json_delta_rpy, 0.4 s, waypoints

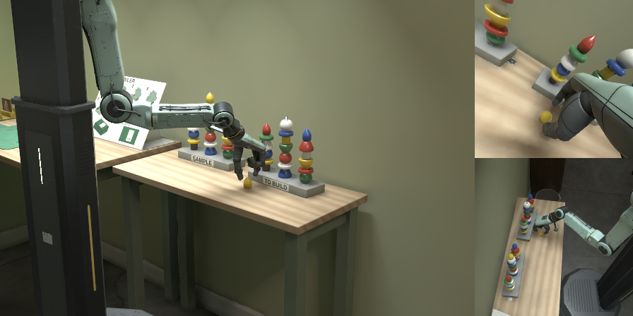R 463 -281 54, -1 0 -100, 97 -26 -1, 28, tips 20 23 148, 20 89 150, 8 52 89, -13 48 80. Camera -1238 -1545 738, 76 59 -28, 61 -79 0

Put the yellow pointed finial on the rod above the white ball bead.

{"arm": {"position": {"x": 0.2, "y": -0.3, "z": -30.3}, "rotation": {"roll": -0.1, "pitch": -0.1, "yaw": 0.0}, "grip": 0.18, "thumb": {"thumb_x": 0.0, "thumb_y": 5.5, "thumb_z": 0.0}, "index": {"index_x": 0.0, "index_y": -5.5, "index_z": 0.0}, "middle": {"middle_x": 0.0, "middle_y": 0.0, "middle_z": 0.1}, "ring": {"ring_x": 0.0, "ring_y": -0.2, "ring_z": -0.7}}}
